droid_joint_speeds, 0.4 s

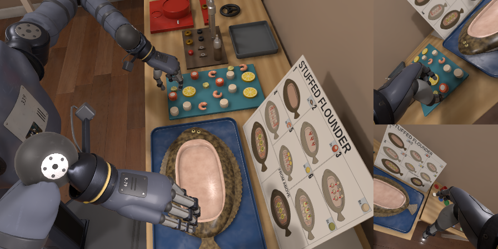R joints 105 66 -70 123 -97 95 -124, 458 -259 310, 0 0 -100, 100 0 0, 96, tips 15 -12 123, 21 106 124, 4 106 125, -13 107 122, -28 104 102. L joints 61 82 -74 136 48 -60 56, 425 283 67, 0 0 -100, -99 13 0, 25, tips 15 -19 125, 15 -75 126, 6 -43 74, -10 -40 66, -21 -39 60. Torso joints 644. Base. Camera 565 -485 824, -9 62 -78, 99 0 -11

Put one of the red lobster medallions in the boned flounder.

[0.00, 0.00, 0.00, 0.00, 0.00, 0.00, 0.00, 0.00, 0.000, 0.000, 0.000, 0.000, 0.000, 0.000, 0.000, 0.000, 0.000, 0.000, 0.000, 0.000, 0.000, 0.000, 0.000, -0.16, -0.05, -0.09, -0.07, -0.26, 0.12, 0.10, 0.74, 0.000, 0.000, 0.000, 0.000, 0.000, 0.000, 0.000, 0.000, 0.000, 0.000, 0.000, 0.000, 0.000, 0.000, 0.000, 0.000, 0.000, 0.000, 0.000]
